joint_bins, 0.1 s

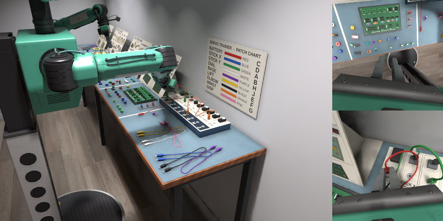R joints 91 0 -118 74 -132 40 -100, 725 145 84, 63 31 -71, 44 -90 -1, 10. L joints 124 88 -99 126 -70 95 -157, 410 396 344, 14 -21 -97, -33 -93 15, 19. Torso joints 694. Base. Camera 27 -1152 669, 40 80 -44, 90 -44 0

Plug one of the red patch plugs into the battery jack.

128 128 128 128 128 128 128 1 128 128 128 128 128 128 128 44 128 128 128 128
